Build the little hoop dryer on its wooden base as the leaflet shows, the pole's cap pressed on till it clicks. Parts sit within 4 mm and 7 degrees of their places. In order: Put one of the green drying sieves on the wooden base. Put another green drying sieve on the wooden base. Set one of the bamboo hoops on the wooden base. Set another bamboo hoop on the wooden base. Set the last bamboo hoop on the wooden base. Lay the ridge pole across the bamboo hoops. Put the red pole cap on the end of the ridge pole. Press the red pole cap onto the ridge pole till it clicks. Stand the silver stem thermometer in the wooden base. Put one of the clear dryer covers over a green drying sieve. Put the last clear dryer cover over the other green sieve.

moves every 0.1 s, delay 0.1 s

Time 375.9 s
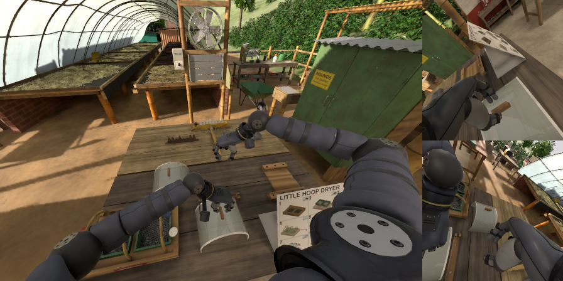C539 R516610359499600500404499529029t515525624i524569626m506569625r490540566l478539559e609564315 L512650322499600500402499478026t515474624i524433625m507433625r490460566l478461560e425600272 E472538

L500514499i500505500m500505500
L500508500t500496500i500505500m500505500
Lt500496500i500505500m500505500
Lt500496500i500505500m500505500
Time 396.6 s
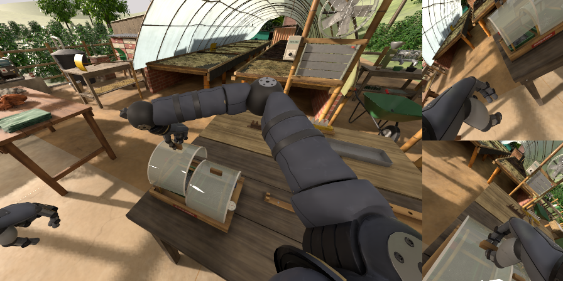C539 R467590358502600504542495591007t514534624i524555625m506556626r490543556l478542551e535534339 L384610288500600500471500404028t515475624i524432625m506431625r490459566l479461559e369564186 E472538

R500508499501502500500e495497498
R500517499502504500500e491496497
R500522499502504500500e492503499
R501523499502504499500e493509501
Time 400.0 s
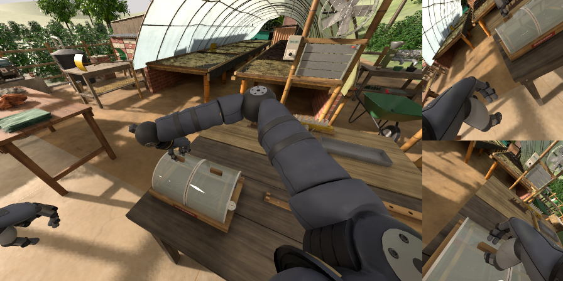C539 R467604358501600504547496588023t515528625i524566625m506566626r490541564l478540558e533539339 L384610288500600500471500404028t515475624i524432625m506431625r490459566l479461559e369564186 E472538

R514486500499487500500
R517489500500483500500t501498500i500502500m500502500
R518490501500482499500
R518490501499482499500t500498500i500502500m500502500l500499501
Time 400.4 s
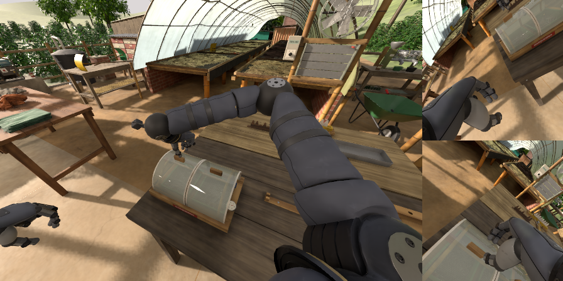C539 R472598358500600504529496596027t515526625i524568625m507568626r490541565l479540559e544534340 L384610288500600500471500404028t515475624i524432625m506431625r490459566l479461559e369564186 E472538

R517490500499482500500
R517490500500482500500t500498500i500502500m500502500e536495495
R518490501500482500500
R518490500499482500500t500498500i500502500m500502500
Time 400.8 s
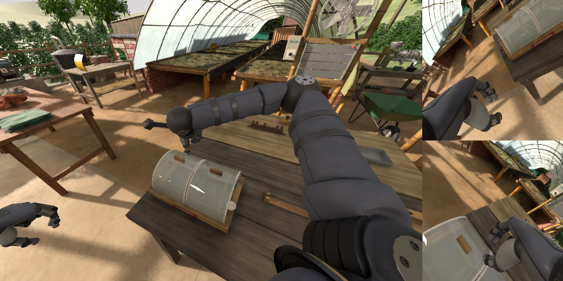C539 R480594358500600503502497600031t515524625i524570625m507570626r490541566l479539560e559532338 L384610288500600500471500404028t515475624i524432625m506431625r490459566l479461559e369564186 E472538

R518490500499483500500
R517490501500483500500t500498500i500502500m500502500
R517490501500482500500
R517490500499482500500t500497500i500502500m500502500
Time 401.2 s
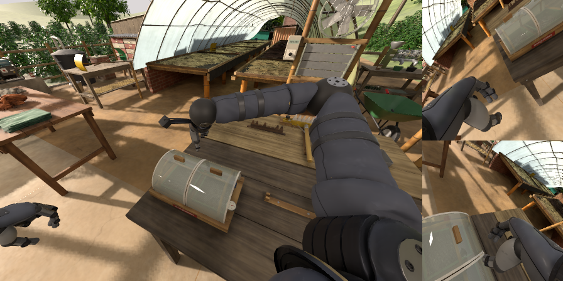C539 R488589358500600503475497597035t515522625i524572626m507572626r490541566l479539560e575534335 L384610288500600500471500404028t515475624i524432625m506431625r490459566l479461559e369564186 E472538

R518490500499482500500t500498500
R518490501499482499500t500497500i500502500m500502500e529505486
R518490501500482499500e527504485
R517490500500482500500t500498500i500502500m500502500
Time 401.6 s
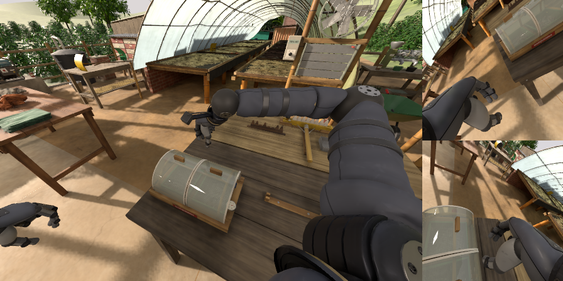C539 R495585359500600502450498586040t515519625i524574626m507574626r490541566l479539560e589537329 L384610288500600500471500404028t515475624i524432625m506431625r490459566l479461559e369564186 E472538

R517490500499482500500
R518490501499482499500t500498500i500502500m500502500
R518490501500482500500i500502500
R517490501500482500500t500498500i500503500m500502500
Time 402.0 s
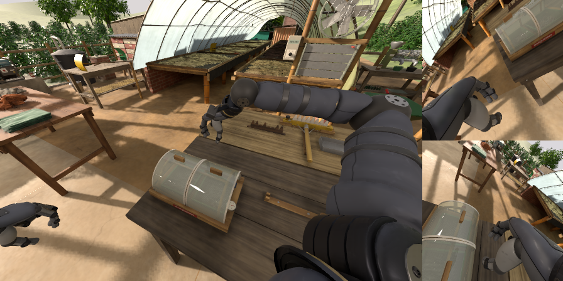C539 R503580359500600501428499570044t515517625i524576626m507576626r490541566l479539560e599540323 L384610288500600500471500404028t515475624i524432625m506431625r490459566l479461559e369564187 E472538

R517490501500482499500i500502500
R517490501500482499500t500498500i500502500m500502500
R516490500499483500500
R515491500499484500500t501498500i500501500m500502500
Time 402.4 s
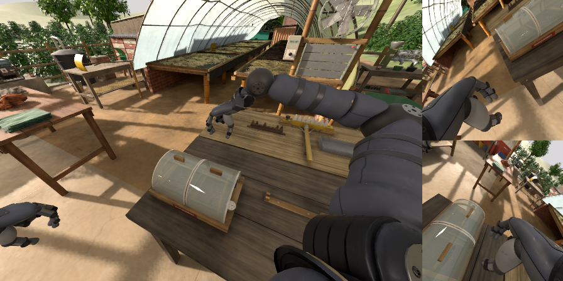C539 R510576359500600501412500548049t514515625i524579626m507579626r490541566l479539560e605543319 L384610288500600500471500404028t515475624i524432625m506431625r490459566l479461559e369564187 E472538

R512493500500487500500
R509495500500491500500
hold
hold
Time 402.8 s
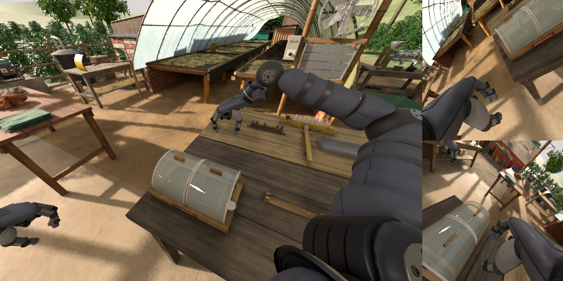C539 R516573359499600500405499530052t515514625i524580626m507580626r490541566l479539560e607545317 L384610288500600500471500404028t515475624i524432625m506431625r490459566l479461559e369564186 E472538

hold
hold
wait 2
R500500500500499500500
hold
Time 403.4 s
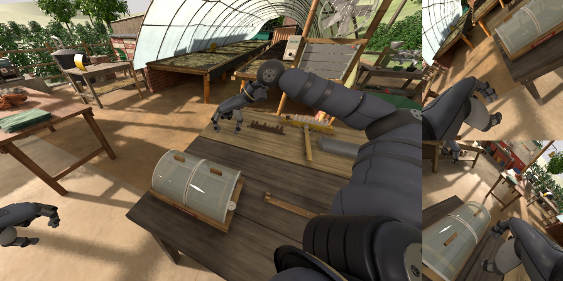C539 R516573359500600500404500529052t515514625i524580626m507580626r490541566l479539560e607545317 L384610288500600500471500404028t515475624i524432625m506431625r490459566l479461559e369564186 E472538

hold
hold
hold
hold
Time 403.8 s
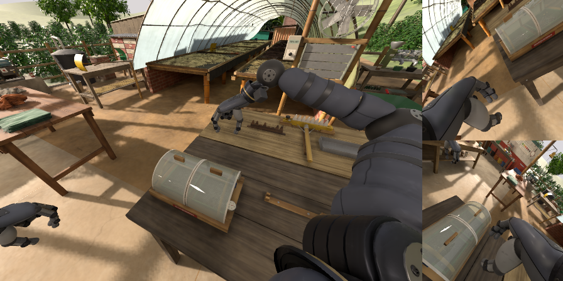C539 R516573359500600500404500528052t515514625i524580626m507580626r490541566l479539560e607545317 L384610288500600500471500404028t515475624i524432625m506431625r490459566l479461559e369564186 E472538

hold
hold
hold
hold
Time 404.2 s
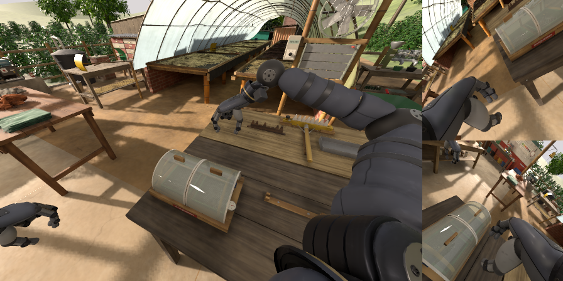C539 R516573359500600500404500528052t515514625i524580626m507580626r490541566l479539560e607545317 L384610288500600500471500404028t515475624i524432625m506431625r490459566l479461559e369564186 E472538

done
